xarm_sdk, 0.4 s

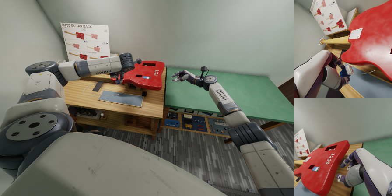R 679 93 969, -34 85 -41, 93 37 0, 10, tips 15 29 125, 16 65 125, 6 44 74, -10 40 66, -21 39 59. L 485 430 970, -15 13 -98, -37 -93 -7, 11, tips 15 -29 124, 16 -65 125, 6 -45 62, -10 -43 56, -22 -42 51. Base. Head 26 53. Camera 116 33 1440, 54 26 -80, 44 -90 0
right.set_servo_cartesian([679.4, 92.6, 968.6, -179.7, -66.0, 111.4])
right.set_gripper_position(89)
right.move_thumb(14.9, 29.2, 124.6)
right.move_index(15.6, 64.6, 125.3)
right.move_middle(6.2, 43.9, 74.2)
right.move_ring(-9.8, 40.1, 65.8)
right.move_little(-21.4, 39.0, 59.3)
left.set_servo_cartesian([485.2, 430.1, 970.5, -176.0, 10.8, -20.9])
left.set_gripper_position(97)
left.move_thumb(15.4, -29.1, 124.0)
left.move_index(15.7, -64.9, 125.2)
left.move_middle(6.1, -45.3, 62.4)
left.move_ring(-10.0, -43.0, 55.6)
left.move_little(-22.0, -42.0, 50.6)
base.move(0.0, 0.0, 0.0)
head.move(26.0, 53.0)

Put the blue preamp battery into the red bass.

right.set_servo_cartesian([679.5, 92.6, 968.6, -179.7, -66.0, 111.4])
right.set_gripper_position(91)
right.move_thumb(14.8, 29.3, 124.7)
right.move_index(14.6, 64.4, 126.0)
right.move_middle(6.1, 43.8, 74.1)
right.move_ring(-9.8, 40.1, 65.9)
right.move_little(-21.3, 39.0, 59.4)
left.set_servo_cartesian([520.7, 404.8, 982.4, -176.9, 12.5, -38.5])
left.set_gripper_position(0)
left.move_thumb(17.1, -42.9, 120.0)
left.move_index(17.5, -51.6, 121.3)
left.move_middle(6.1, -45.3, 62.3)
left.move_ring(-10.2, -43.3, 55.5)
left.move_little(-21.6, -42.0, 50.5)
base.move(-0.1, 0.1, 0.0)
head.move(25.8, 53.0)
